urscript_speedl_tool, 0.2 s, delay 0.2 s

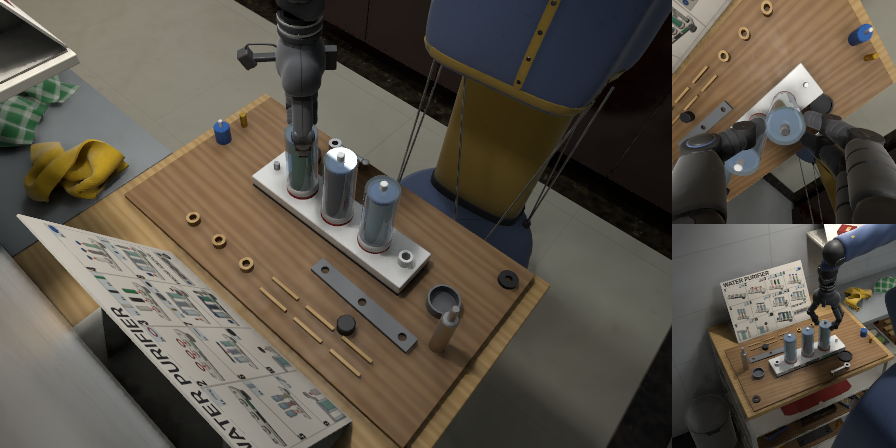R -32 572 589, 0 100 1, -6 -1 100, 45, tips 0 -35 176, 15 34 178, -15 32 178. Camera 760, 3 82 58, 100 -4 0

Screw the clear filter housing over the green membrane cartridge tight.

speedl(in_tool([0.000, 0.000, 0.000, -0.01, -0.01, 1.82]), a=5)
rq_move(204)
set_thumb([0.000, 0.000, 0.000])
set_index([0.000, 0.000, 0.000])
set_middle([0.000, 0.000, 0.000])
